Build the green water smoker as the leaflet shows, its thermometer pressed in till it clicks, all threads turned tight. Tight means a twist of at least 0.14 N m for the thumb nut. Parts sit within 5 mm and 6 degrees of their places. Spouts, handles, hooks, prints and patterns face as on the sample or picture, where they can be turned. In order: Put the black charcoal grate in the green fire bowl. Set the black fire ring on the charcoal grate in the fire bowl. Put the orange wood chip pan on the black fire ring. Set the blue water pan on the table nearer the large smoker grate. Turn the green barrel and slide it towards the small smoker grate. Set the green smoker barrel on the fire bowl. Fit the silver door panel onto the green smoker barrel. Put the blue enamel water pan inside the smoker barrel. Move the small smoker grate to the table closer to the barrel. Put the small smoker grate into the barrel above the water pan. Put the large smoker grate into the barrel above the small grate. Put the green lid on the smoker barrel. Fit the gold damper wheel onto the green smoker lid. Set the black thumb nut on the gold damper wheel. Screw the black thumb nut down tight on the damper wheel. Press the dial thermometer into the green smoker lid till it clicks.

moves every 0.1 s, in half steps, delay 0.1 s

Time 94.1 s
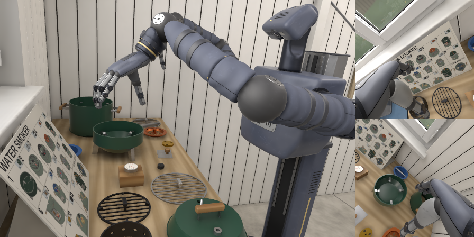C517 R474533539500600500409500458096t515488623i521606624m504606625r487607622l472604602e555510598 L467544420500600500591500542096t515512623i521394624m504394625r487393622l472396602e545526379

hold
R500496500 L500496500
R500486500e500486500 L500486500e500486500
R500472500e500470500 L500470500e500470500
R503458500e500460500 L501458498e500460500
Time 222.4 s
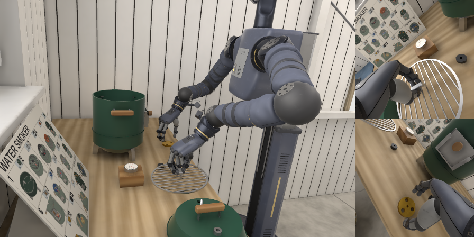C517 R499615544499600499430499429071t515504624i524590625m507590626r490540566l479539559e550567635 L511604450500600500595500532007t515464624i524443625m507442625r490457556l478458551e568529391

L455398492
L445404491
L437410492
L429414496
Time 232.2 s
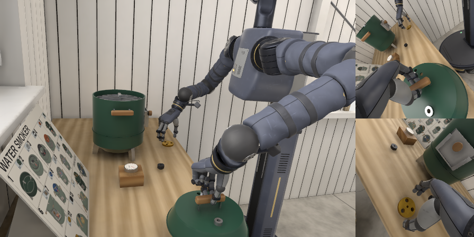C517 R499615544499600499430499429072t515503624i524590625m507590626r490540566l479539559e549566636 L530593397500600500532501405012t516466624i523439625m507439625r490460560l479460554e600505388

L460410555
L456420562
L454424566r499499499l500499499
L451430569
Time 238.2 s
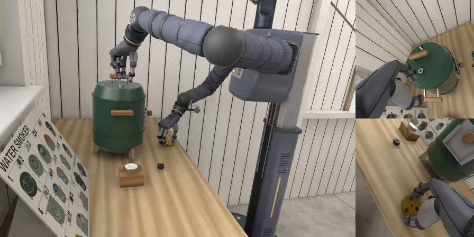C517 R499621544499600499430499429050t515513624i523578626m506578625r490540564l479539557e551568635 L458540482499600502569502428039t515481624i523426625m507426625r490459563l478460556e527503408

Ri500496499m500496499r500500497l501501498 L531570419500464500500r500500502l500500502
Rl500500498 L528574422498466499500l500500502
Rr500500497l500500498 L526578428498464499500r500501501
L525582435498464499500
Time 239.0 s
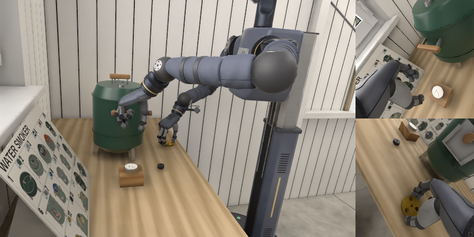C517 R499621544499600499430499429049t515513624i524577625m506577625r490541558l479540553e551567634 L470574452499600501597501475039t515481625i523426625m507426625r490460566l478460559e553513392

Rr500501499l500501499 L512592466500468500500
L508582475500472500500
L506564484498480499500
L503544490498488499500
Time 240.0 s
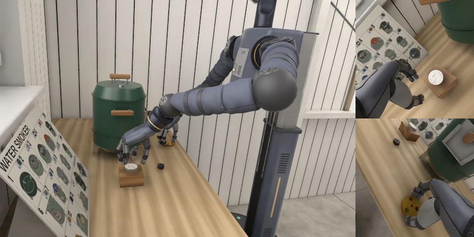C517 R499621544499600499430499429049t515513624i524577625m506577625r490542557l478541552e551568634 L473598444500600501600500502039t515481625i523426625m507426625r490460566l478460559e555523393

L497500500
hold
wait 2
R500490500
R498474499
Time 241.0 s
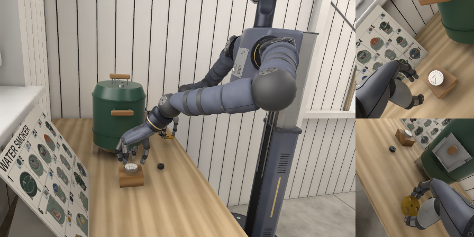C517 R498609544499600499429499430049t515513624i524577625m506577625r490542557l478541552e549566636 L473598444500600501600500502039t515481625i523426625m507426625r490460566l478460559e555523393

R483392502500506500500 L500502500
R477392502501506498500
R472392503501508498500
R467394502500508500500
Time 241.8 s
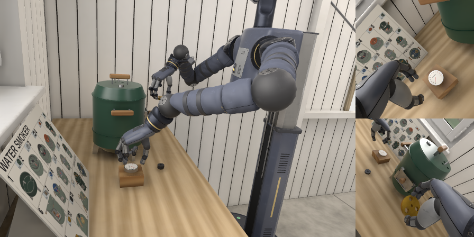C517 R485563545499600499421499439049t515513624i524577625m506577625r490542557l478541552e525555629 L473598444500600501600500502039t515481625i523426625m507426625r490460566l478460559e555523393

R438410490501514498500
R431416487500516500500
R423424478500518500500
R416436470500520500500
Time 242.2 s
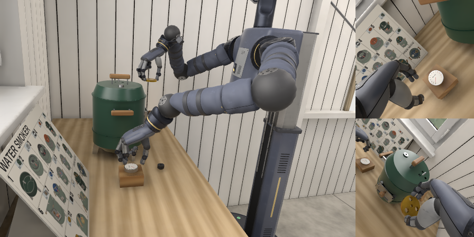C517 R471544542500600500414500448049t515513624i524577625m506577625r490542557l478541552e509546619 L473598444500600501600500502039t515481625i523426625m507426625r490460566l478460559e555523393

R411456460500522500500
R409476453500524503500
R415500449500524503500
R427516450500522503500
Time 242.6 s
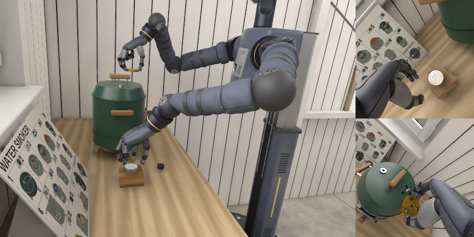C517 R452536533500600500407500463049t515513624i524577625m506577625r490542557l478541552e498536604 L473598444500600501600500502039t515481625i523426625m507426625r490460566l478460559e555523393

R448524460500516503500
R466522475499512502500
R483514489 L502498501
hold
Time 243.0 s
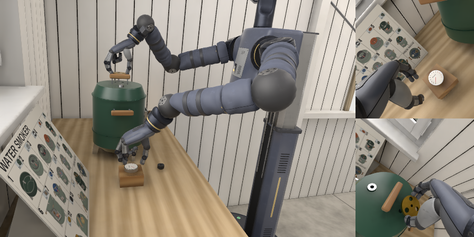C517 R442540525500600500403500474049t515513624i524577625m506577625r490542557l478541552e495534593 L473598444500600501600500502039t515481625i523426625m507426625r490460566l478460559e555523393

hold
hold
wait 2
R500502500500502500500
hold
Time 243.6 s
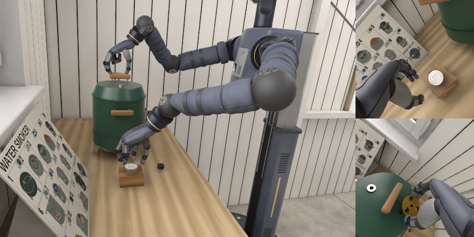C517 R442540525500600500403500474049t515513624i524577625m506577625r490542557l478541552e495534593 L473598444500600501600500502039t515481625i523426625m507426625r490460566l478460559e555523393

hold
hold
R503506500500498500500
R503512500
R502516501
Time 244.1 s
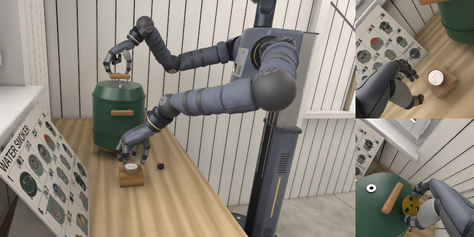C517 R442541525500600500403500474049t515513624i524577625m506577625r490542557l478541552e496535593 L473598444500600501600500502039t515481625i523426625m507426625r490460566l478460559e555523393

R500518500
R500520500e504506508
R500522500
hold
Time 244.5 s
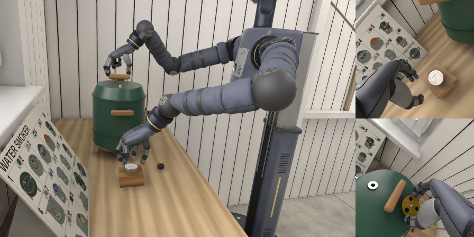C517 R442545525500600500403500474049t515513624i524577625m506577625r490542557l478541552e496537594 L473598444500600501600500502039t515481625i523426625m507426625r490460566l478460559e555523393

R502504501
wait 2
Rt500506500i499497500m500498500
R499498502t500502500i500499500m500499500
Rt500499500i500501500m500501500
R500494500t500498500i500502500m500502500
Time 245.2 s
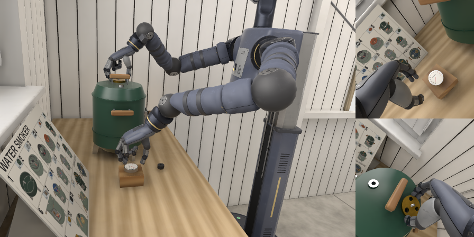C517 R442547525500600500403500474050t515513624i524577625m506578625r490542557l478541552e497538595 L473598444500600501600500502039t515481625i523426625m507426625r490460566l478460559e555523393

R501474498500498500500t500497500i500503500m500503500
R505452497500496500500t500496500i500504500m500504500
R526438488500492500500t500492500i500510500m500510500r500499504l500499503
R548434473500486500500i500509500m500509500
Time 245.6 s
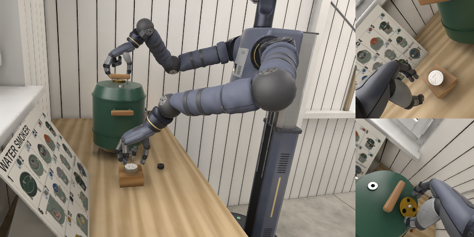C517 R443540525500600500404500472059t515508624i524582625m506582625r490542558l478541552e495533593 L473598444500600501600500502039t515481625i523426625m507426625r490460566l478460559e555523393

R570450459500480500500t500496500
R583474452500478500500r500500502l501498503e493482486
R590496447500478500500i500501500r500500502l501498503e493472502
R582512451501480498500r500500502e493472505
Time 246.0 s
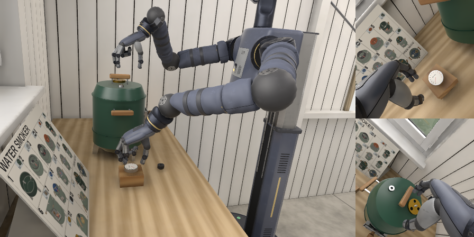C517 R456531517499600500408499460072t515503624i524590625m507590625r490541562l478539556e494530590 L473598444500600501600500502039t515481625i523426625m507426625r490460566l478460559e555523393

R550512471r500500502l500500502
R516506490500496497500r500500502
R501500498r500500502
Rl500501501
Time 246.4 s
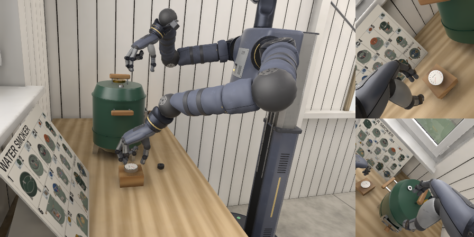C517 R468532510500600500412500452072t515503624i524590625m507590625r490541564l479538559e493527591 L473598444500600501600500502039t515481625i523426625m507426625r490460566l478460559e555523393

R505504497500498500500t500504500i500495500m500496500
R533522478500490500500t500512500i500488500m500488500
R560542459500482500500i500488500m500488500
R565560452500478500500t500510500i500495500m500495500e506526489
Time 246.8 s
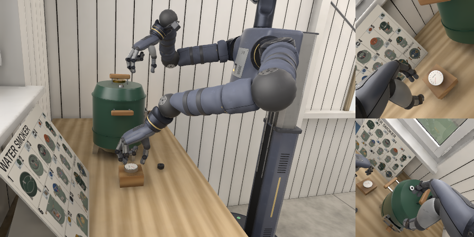C517 R471534508500600500414500449062t515508625i524584625m507585625r490541566l478539560e493528590 L473598444500600501600500502039t515481625i523426625m507426625r490460566l478460559e555523393

R558572455500478500500t500503500i500496500m500496500e506520499
R550582461500478500500t500503500e510532500
R542588465500478500500e515546497
R532592467498480499500t500506499i499496500m500496499r500500498l501500498e520552498
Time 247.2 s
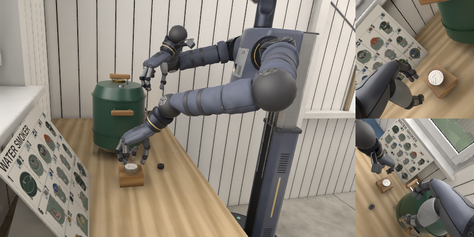C517 R484550499500600501424500435045t515516625i524576625m506576625r490541566l478539560e495534588 L473598444500600501600500502039t515481625i523426625m507426625r490460566l478460559e555523393

R524596471498480499500t500501500i499500500m499500500r500499501l501500500e522552502
R516600474500482500500t500499500i500501500m500501500e523550503
R512602476499482502500l500500501e525546505
R509602479499484502500
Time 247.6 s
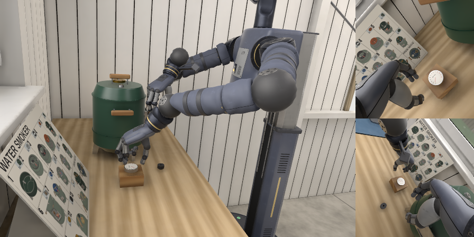C517 R489571492500600501434501425041t515519624i523575625m506575625r490540566l479539559e499545588 L473598444500600501600500502039t515481625i523426625m507426625r490460566l478460559e555523393

R507602482500486500500
R505602481500486500500
R505600481498486499500
R510590482498488499500
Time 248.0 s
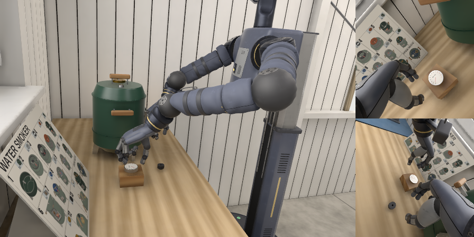C517 R491593488500600501443501418043t515518624i524576625m506576625r490540566l479539560e505555588 L473598444500600501600500502039t515481625i523426625m507426625r490460566l478460559e555523393

R511578483499490502500
R511558486499494502500e512518489
R512540489500496500500
R508518494
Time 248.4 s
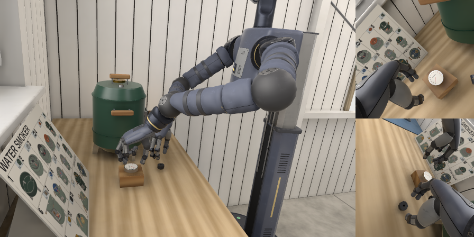C517 R493610484500600500450500413043t515518624i524576625m506576625r490540566l479539560e509561586 L473598444500600501600500502039t515481625i523426625m507426625r490460566l478460559e555523393

R504506498
hold
hold
R499516502t500505500i500496500m500496500
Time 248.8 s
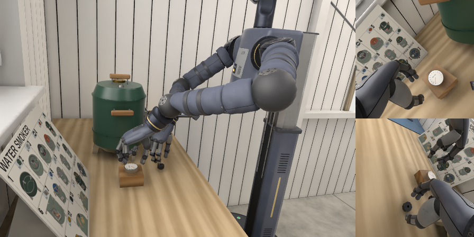C517 R494613483500600500451500413043t515518624i524576625m506576625r490540566l479539560e510561585 L473598444500600501600500502039t515481625i523426625m507426625r490460566l478460559e555523393

R500534500i500495500m500495500
R500538500t500505500i500495500m500495500
R500530500t500504500i500495500m500495500
R500518500t500504500i500495500m500495500
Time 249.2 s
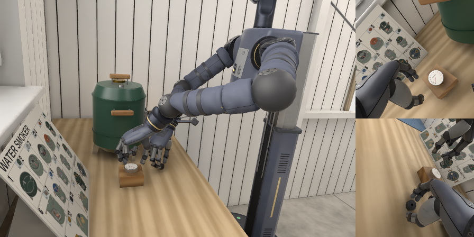C517 R494620483500600500451500413031t515523624i524570625m506570625r490540566l479539560e512564584 L473598444500600501600500502039t515481625i523426625m507426625r490460566l478460559e555523393

Rt500504500i500495500m500495500
Rt500504500i500495500m500495500
Rt500504500i500495500m500495500
Rt500499500i500497500m500495500
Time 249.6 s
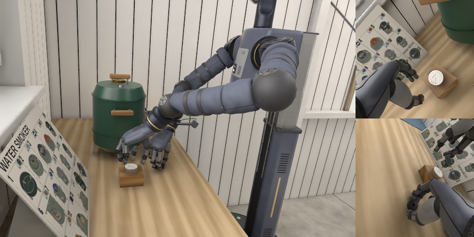C517 R494621483500600500451500413023t515526625i524564626m506564626r490540566l479539560e512564584 L473598444500600501600500502039t515481625i523426625m507426625r490460566l478460559e555523393

Rt500505499i500498499m500499499r500501499
Rt501511497i499497498m500498498r500500498l500500498
Rt501517495i499495498m500496497r500500497
Rt501515496i499493498m499494497r500500497l501500497
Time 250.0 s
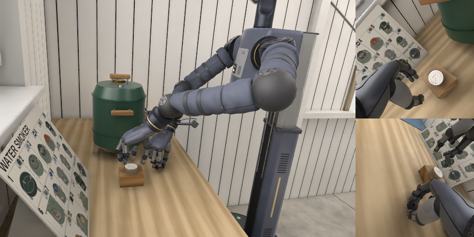C517 R494621483500600500451500413021t515528624i524564625m507564625r490540565l479539558e512564584 L473598444500600501600500502039t515481625i523426625m507426625r490460566l478460559e555523393

Rr500500497
Rt501513497m500493498r500500497l501501497
Rr500500497
R500496500
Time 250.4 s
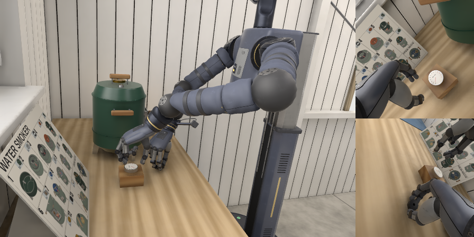C517 R494621483500600500451500413020t515529624i524564625m506564625r491540561l479540555e512564584 L473598444500600501600500502039t515481625i523426625m507426625r490460566l478460559e555523393

R500474500r499500497l500500498
R500450500
R500424503500498500500
R501406506500496500500r500501498l500501498e468460510
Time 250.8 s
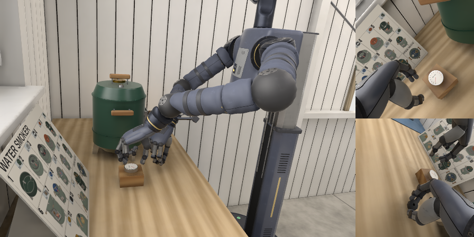C517 R494614483500600500451500413020t515529624i524563625m507563625r490540558l479540553e511563585 L473598444500600501600500502039t515481625i523426625m507426625r490460566l478460559e555523393

R501398511500496500500e465452510
R500394516500496500500
R501396521500494500500r500502499l500501499
R503398528501494498500
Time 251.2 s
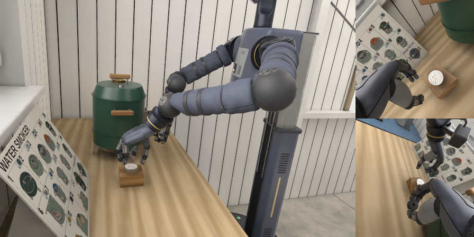C517 R494588486499600500454499411020t515529624i524563625m507563625r490541556l478541551e503551588 L473598444500600501600500502039t515481625i523426625m507426625r490460566l478460559e555523393

R504402537501492498500
R500406544500490500500
R498412556500488500500
R497418567501486498500
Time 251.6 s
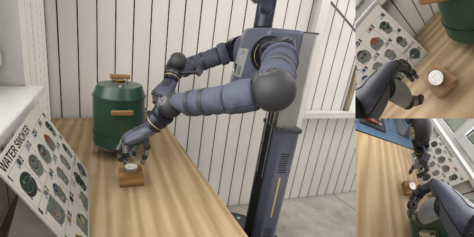C517 R494570494499600500460500409020t515529624i524563625m507563625r490542556l478542550e499544593 L473598444500600501600500502039t515481625i523426625m507426625r490460566l478460559e555523393

R492428576501484498500
R487436582501482498500
R477446587501480498500
R466454589500478500500
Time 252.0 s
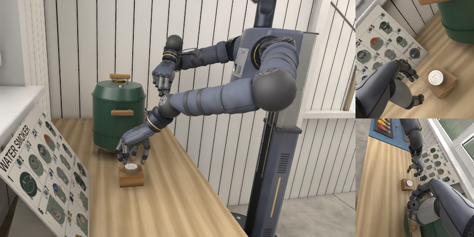C517 R492555511500600500471500404020t515529624i524563625m507563625r490542556l478542550e499535607 L473598444500600501600500502039t515481625i523426625m507426625r490460566l478460559e555523393

R451458584500474500500
R439458574501472498500
R426456556501470498500
R414456535501470498500
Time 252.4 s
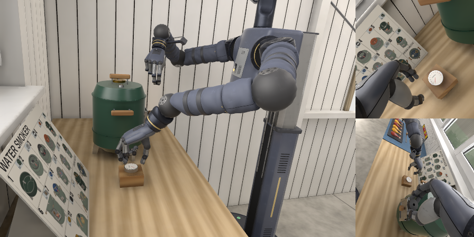C517 R481545528500600500491500400020t515529624i524563625m507563625r490542556l478542550e503529621 L473598444500600501600500502039t515481625i523426625m507426625r490460566l478460559e555523393

R409454513501472498500
R407456496500474500500
R404462481500474500500e460452423
R405472474502476501500
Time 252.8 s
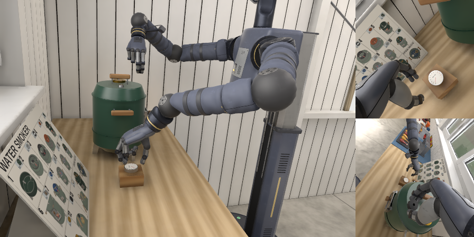C517 R461535530501600500512500401020t515529624i524563625m507563625r490542556l478542550e498522613 L473598444500600501600500502039t515481625i523426625m507426625r490460566l478460559e555523393

R415496474502480501500
R431522480500484503500t502514496r499501500
R455536492500490503500
R477536502502494501500
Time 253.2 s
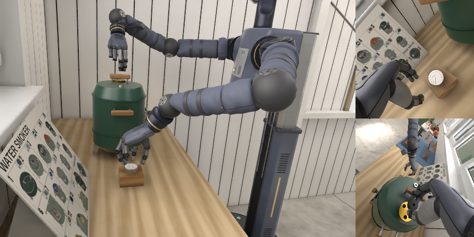C517 R444536525501600500526500404020t515529624i524564625m507563625r490543556l478542550e491514594 L473598444500600501600500502039t515481625i523426625m507426625r490460566l478460559e555523393

R492522504
hold
hold
hold
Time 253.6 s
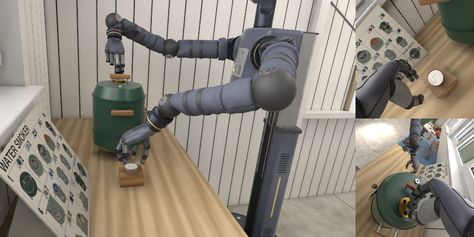C517 R442540525500600501528501404020t516529624i524564625m507563625r489543556l478542550e491515592 L473598444500600501600500502039t515481625i523426625m507426625r490460566l478460559e555523393

hold
R499506502
R499510502
R500512500
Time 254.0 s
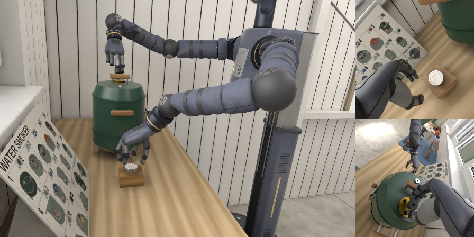C517 R442541525500600501528501404020t516529624i524564625m507563625r489543556l478542550e491516592 L473598444500600501600500502039t515481625i523426625m507426625r490460566l478460559e555523393

R502510501
R502510501
R502510501
R502508501
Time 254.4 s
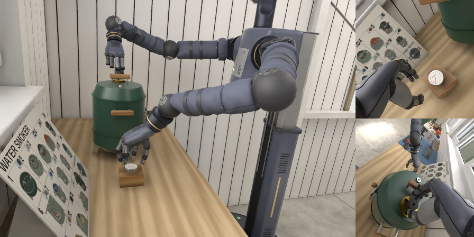C517 R442543525500600501528501404020t516529624i524564625m507564625r489543556l478542550e491517592 L473598444500600501600500502039t515481625i523426625m507426625r490460566l478460559e555523393

hold
hold
R500502500500512500500t502516496i498491498m499492497 L497504516t500504500i500495500m499495500
R500502500500528500500t503520494i498489497m499490496 L492506532t500513500i500487500m499487500e470506514
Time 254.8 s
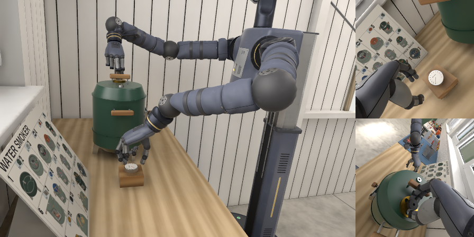C517 R442543525500600501527501404020t516529624i524564625m507563625r489543556l478542550e491518592 L473598444500600501600500502040t515481625i523426625m507426625r490460566l478460559e555523393

R499502502499552502500t503522493 L487510544m500488500
R499502502500574500500i498489497m500490496 L485512547
R500502503500590500500t502521493e518506564 L488512540
R502502501500598500500t502518495i498490497m500491497 L491510526
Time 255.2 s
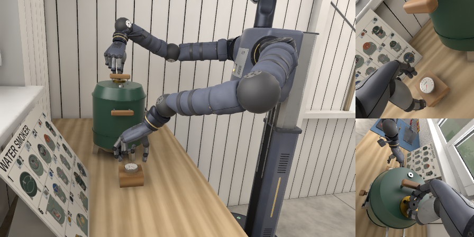C517 R442543525501600501483501401019t516529624i524563626m506563625r489543556l478542550e494521601 L470600454500600501600500502065t515493625i523414625m506413625r490460566l478460559e548526396

R502502501500600500500t501517495 L496508515
R500502500500600500500t501516495i499491497m500492497
R500502500500604500500t502515496
R500502500500608500500t502514496i499492498m500493497
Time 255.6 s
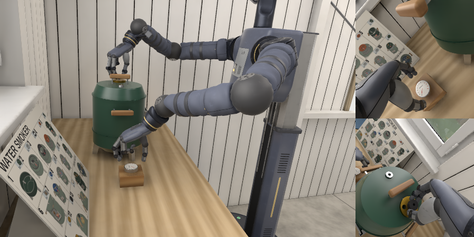C517 R442543525501600500421501439019t515529624i524563625m506563625r489543556l478542550e496519609 L469602456500600501600500502065t515494625i523413625m506413625r490460566l478460559e545528398

R498500499502610501500
R498500499502608501500i498493498
R500500497502592501500t502514497e483484429
R501500498503568500500t502513497m499494498
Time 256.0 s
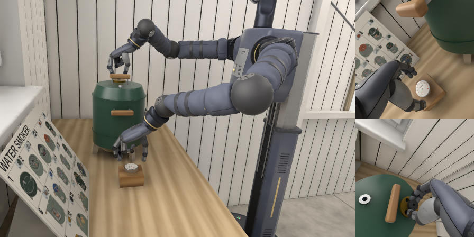C517 R442543525500600499402500521020t514528624i524563625m507563625r489543556l478542550e492516595 L469602456500600501600500502065t515494625i523413625m506413625r490460566l478460559e545528398

R500500500501538498500i499494498
R500500500501514498500t503513496
hold
Rt503515496i499493498
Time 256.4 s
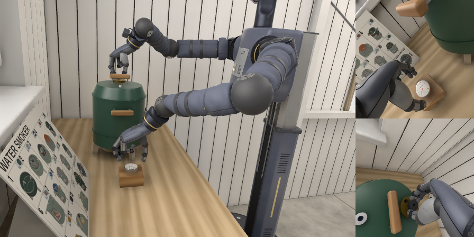C517 R442543525501600499407501537020t515528624i524563625m506563625r489543556l478542550e491515590 L469602456500600501600500502065t515494625i523413625m506413625r490460566l478460559e545528398

Rt502513497i499494498
R500498500502502501500t501505499i499498499m500498499
R502496501t500499500i500501500m500501500e499484502
R502496501502482501500t500498500i500502500m500502500e502478525
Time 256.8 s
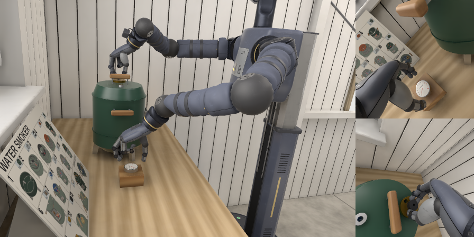C517 R442543525500600500407500538021t515527624i524563625m506563625r489543556l478542550e491515590 L469602456500600501600500502065t515494625i523413625m506413625r490460566l478460559e545528398

R502498501499454502500t500497500i500503500m500503500
R502498501499426502500t500497500i500503500m500503500
R500500503500404500500t500498500
R500500503499396502500i500502500m500502500r500499502l500499501
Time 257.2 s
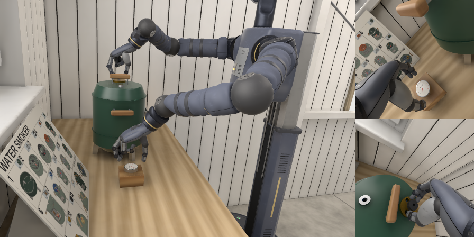C517 R442543525499600500400499498028t515524624i524567625m506567625r489543556l478542550e492514599 L470602456500600501600500502065t515494625i523413625m506413625r490460566l478460559e545527398

R500500503497394503500t500501500i500502500r500498504l500499503
R500500500499396502500r501497505l501498506
R499500502497400500500r500499506l500499504
R499500502497402500500l500500502
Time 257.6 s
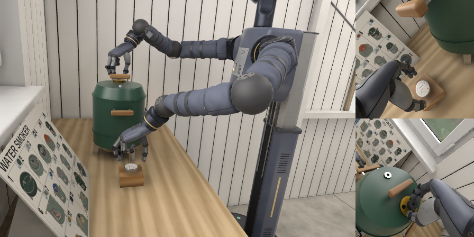C517 R442543525499600500431499428029t515525624i524569625m506569625r490540561l478540555e496517611 L470602456500600501600500502065t515494625i523413625m506413625r490460566l478460559e545527398

R499500502496402502500r500501503l500500502
R498500499496404502500r500500502
R498500499497410500500r500500502
R500498500497428500500l501500502
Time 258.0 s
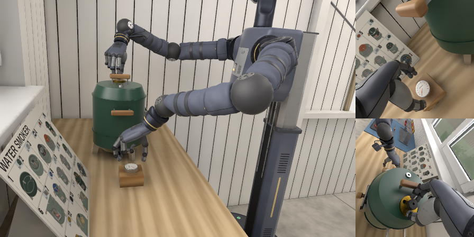C517 R442543526500600496495496400029t515525624i524569625m506569625r490541565l478540557e495520605 L469602456500600501600500502065t515494625i523413625m506413625r490460566l478460559e545527398

R501500498499450502500
R500500500500472500500
Rl500499501
R502500501m501501500
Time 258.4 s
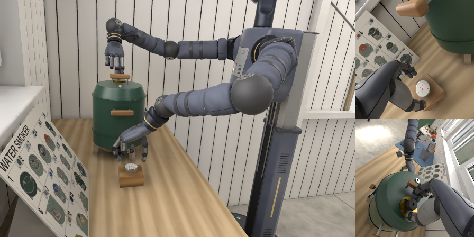C517 R442543525502600495528495404029t515525624i524569625m506568625r490541566l479540559e492517595 L469602456500600501600500502065t515494625i523413625m506413625r490460566l478460559e545527398

hold
Rt500504500i500496500m500497500
R500500500503500503500t500505500i500495500m500495500
R500500500506500502500t500505500i500495500m500495500
